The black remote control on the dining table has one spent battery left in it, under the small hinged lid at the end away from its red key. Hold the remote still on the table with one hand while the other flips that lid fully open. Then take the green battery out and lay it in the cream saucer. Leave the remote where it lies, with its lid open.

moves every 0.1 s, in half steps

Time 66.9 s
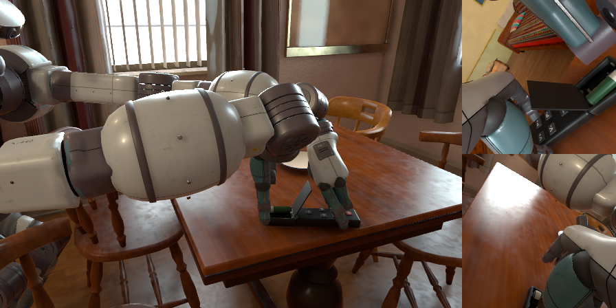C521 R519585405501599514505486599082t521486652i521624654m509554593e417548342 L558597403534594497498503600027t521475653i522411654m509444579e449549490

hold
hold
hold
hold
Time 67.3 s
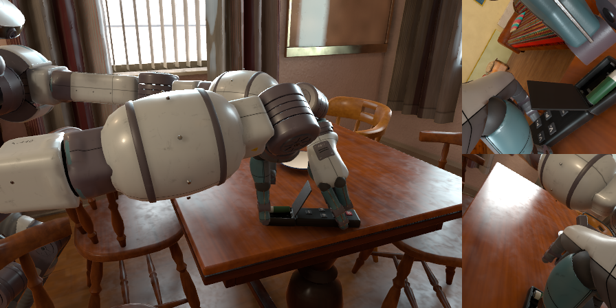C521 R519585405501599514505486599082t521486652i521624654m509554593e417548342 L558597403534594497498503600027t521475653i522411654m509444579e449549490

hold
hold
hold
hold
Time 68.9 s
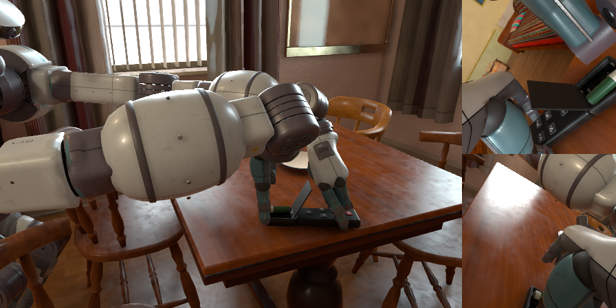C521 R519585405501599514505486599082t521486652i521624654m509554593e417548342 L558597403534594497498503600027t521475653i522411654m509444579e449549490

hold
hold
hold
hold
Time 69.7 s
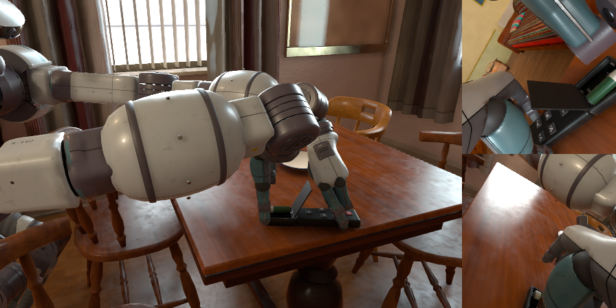C521 R519585405501599514505486599082t521486652i521624654m509554593e417548342 L558597403534594497498503600027t521475653i522411654m509444579e449549490

hold
hold
hold
hold
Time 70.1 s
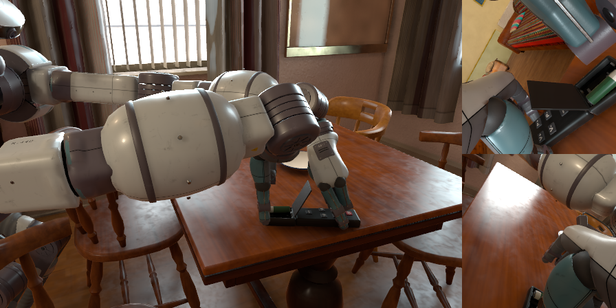C521 R519585405501599514505486599082t521486652i521624654m509554593e417548342 L558597403534594497498503600027t521475653i522411654m509444579e449549490

R504504500t500501500i500499500
R506506501498500500500t500504501i500496500
R508508501t500507502i500494500
Rt500509501i500495499
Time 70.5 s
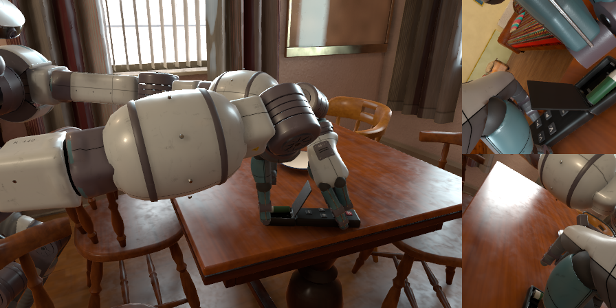C521 R519586405501599513505487599074t521490653i522615657m509554593e417548343 L558597403534594497498503600027t521475653i522411654m509444579e449549490

R506506501t500510500i500497498
R506506501t500510500
R508508503498500498500t500510500i500497499
R508508501t500510500i500494500
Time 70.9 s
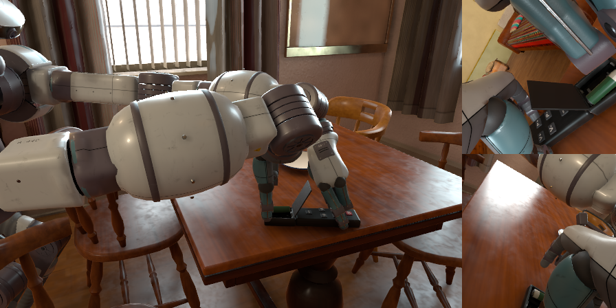C521 R520587405501599513505487599059t522503654i522611655m509554593e418548344 L558597403534594497498503600027t521475653i522411654m509444579e449549490

R506506501t500510499i500491496
R506506499t500509494i501490490
R508506501498500500500t502510486i502490485
R508508501t502510483i502491485
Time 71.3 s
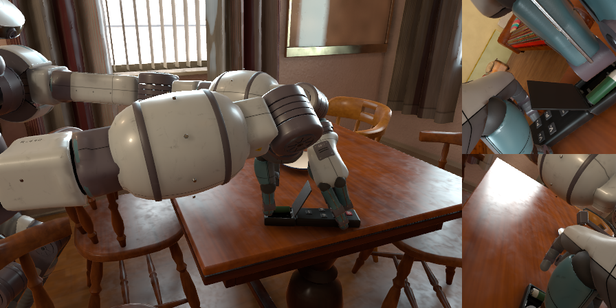C521 R521587406502599512505488599038t522517647i523597645m509554593e418548345 L558597403534594497498503600027t521475653i522411654m509444579e449549490

R508506501t502506487i502491491
R506508499t501506493i502491496
R506506501498502500500t500508497i501491499
R506508501t500510499
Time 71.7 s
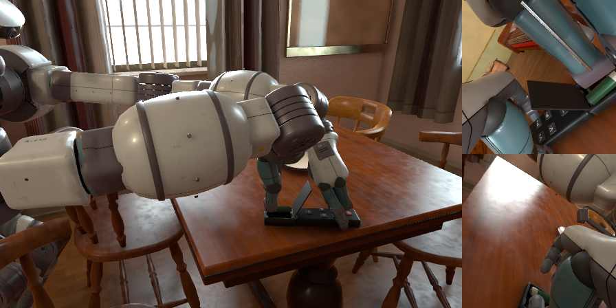C521 R522588406502599511505489599022t524527634i525585635m509554593e419548346 L558597403534594497498503600027t521475653i522411654m509444579e449549490

R508506501498500498500i501496500
R508508501t500502500i500498500
Rt500500499
R506506501t500501500
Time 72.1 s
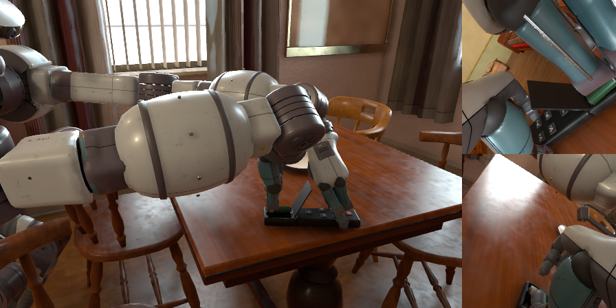C521 R523589406503599510505490599014t524533633i526581635m509554593e419548346 L558597403534594497498503600027t521475653i522411654m509444579e449549490

R506506501498500500500t500500499
R508508501t500501499i500497499m500500499
R508506501t500501500i500499500m500500501e500492504
R508508501i500499500m500500501
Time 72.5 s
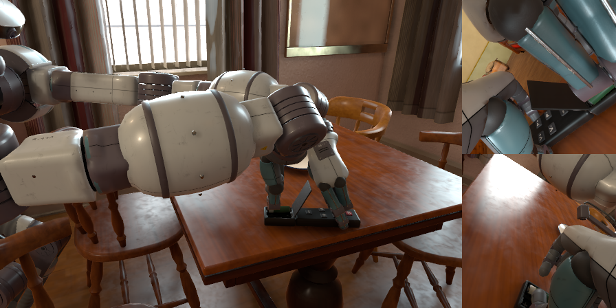C521 R524589407503600509505491599012t524534633i526579635m509554592e420548347 L558597403534594497498503600027t521475653i522411654m509444579e449549490

R506506501498500498500t500503499i500497499m500500498
R506508501t500502500i500501500m500501500
R506506499
R506506499t500500501m500500501
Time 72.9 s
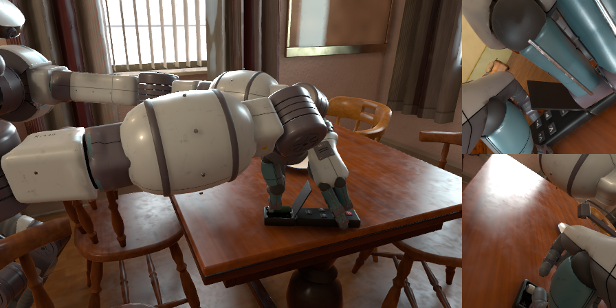C521 R525590407504600508505492600010t524536633i526580635m509555592e420547348 L558597403534594497498503600027t521475653i522411654m509444579e449549490

R508506501
R508506501498502500500
R506508501
R506506501
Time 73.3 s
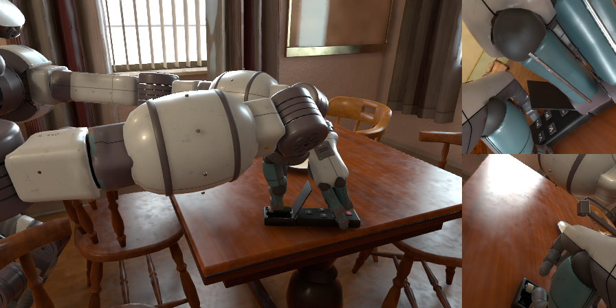C521 R526590407504600507506493600011t524536633i526580635m509554593e421547349 L558597403534594497498503600027t521475653i522411654m509444579e449549490

hold
hold
R502504500
hold
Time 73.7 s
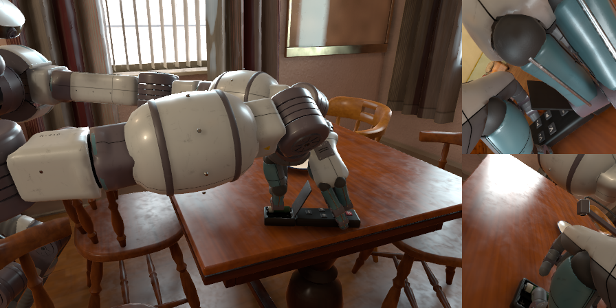C521 R526591407504600507506493600011t524536633i526580635m509554593e421547349 L558597403534594497498503600027t521475653i522411654m509444579e449549490

hold
R504512500504498502500t500504500i500497500
R506520499508494503500t500502500i500499500
R508528499512494503500t500503499i500497499m500500498
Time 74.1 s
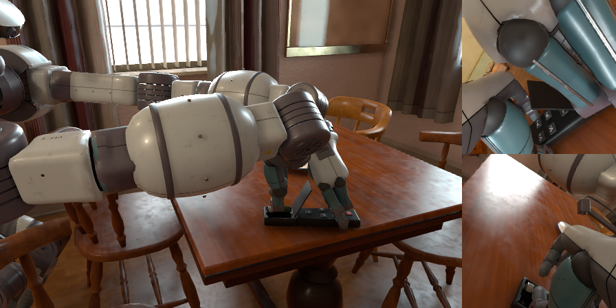C521 R526592408503599510504490599008t524538633i526579635m509554593e422549350 L558597403534594497498503600027t521475653i522411654m509444579e449549490

R508528499510494503500t500501500i500498500m499500500
R506524499506498503500t500500499i500499500
R506520501502498502500t500502499i500497499m500500498
R506516501t500501500i500499500m500500501
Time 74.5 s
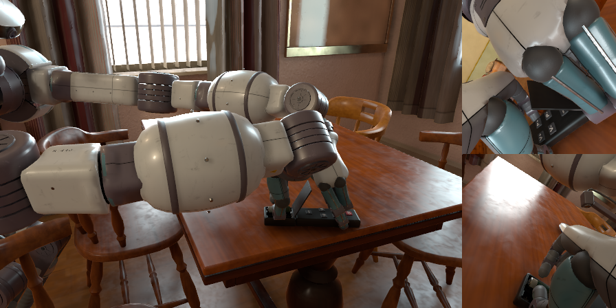C521 R527596408501599515502485599005t524540632i526577635m508554592e423553353 L558597403534594498498503600027t521475653i522411654m509444579e449549490

R504512502t500501500i500499500m500500501
Rt500500501i500500501m500500502
Rt500501500i500499500
Rt500500501i500500501
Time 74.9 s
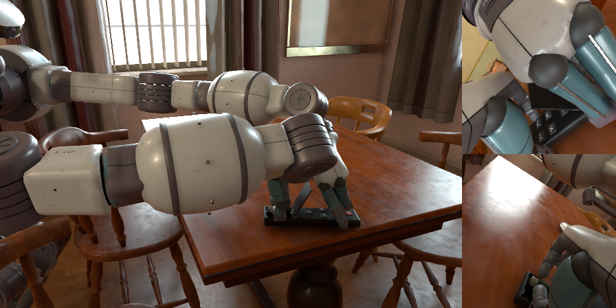C521 R527597408501599515502485599004t524540633i527576635m508554593e423553353 L558597403534594497498503600027t521475653i522411654m509444579e449549490

hold
hold
R502508498494500501500t500503500i501496500
R502508498490500501500t500505500i501494500
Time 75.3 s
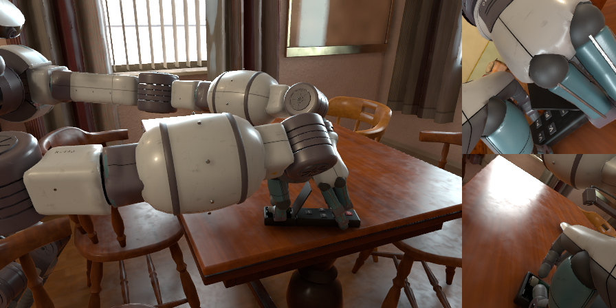C521 R527597408501599513502487599003t524541633i527575636m508554593e423553353 L558597403534594497498503600027t521475653i522411654m509444579e449549490

R504508500492500501500
R504508500t500499500i500495500
Rt500501499i500499499
Rt500503498i500497498m500500498
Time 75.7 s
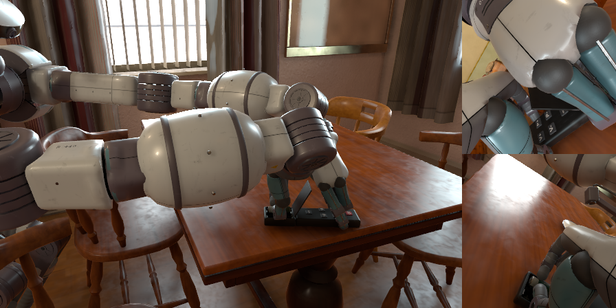C521 R527597408501599510502490599000t524542634i527571636m508554593e424552354 L558597403534594497498503600027t521475653i522411654m509444579e449549490

Rt501506497i501496498m500499496
hold
Rm500500496
Rm500500496
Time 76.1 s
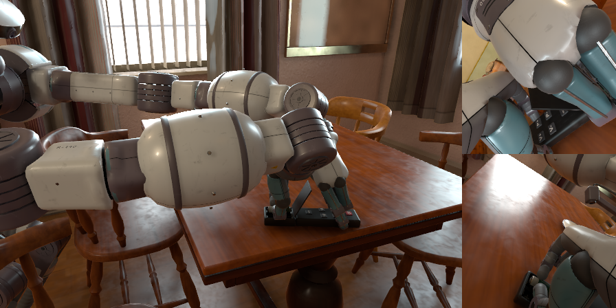C521 R527597408501599510502490599000t525543633i528571635m508554589e424552354 L558597403534594497498503600027t521475653i522411654m509444579e449549490

Rm500500496
R502506498m500500496
R502504498
R502502500m500500496
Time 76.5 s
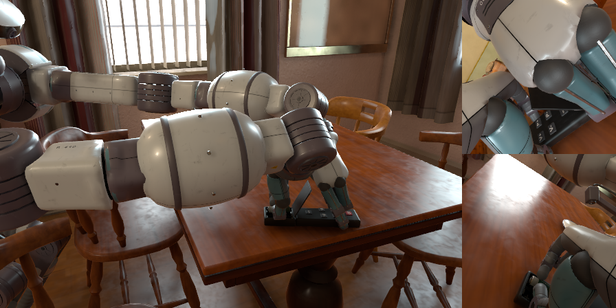C521 R527597408501599510502490599000t525543633i528571635m508554583e424552353 L558597403534594497498503600027t521475653i522411654m509444579e449549490

R504500500
R504498500t500506497i500495497m500501497
R502496500
R502496500
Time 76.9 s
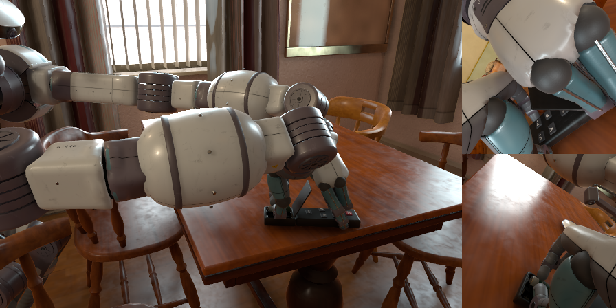C521 R527597408501600510502490599000t524543633i527571636m508555580e424552354 L558597403534594498498503600027t521475653i522411654m509444579e449549490

Ri501494497m500501499e500490498
hold
Rt500503500i500498500m500501500
Rm500500502
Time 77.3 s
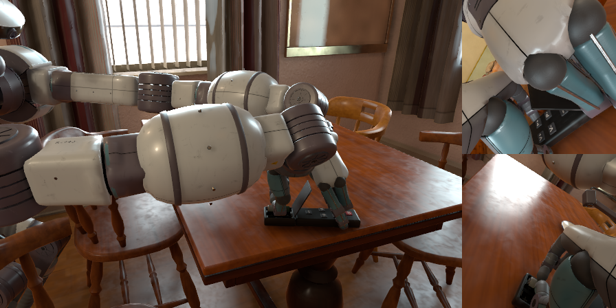C521 R527596408501599510502490599000t524547631i528568634m508556579e424550353 L558597403534594497498503600027t521475653i522411654m509444579e449549490

Ri500499500m500499503
R504506498i500498499m500499503
R504502498t500501500m500500503
R502498498
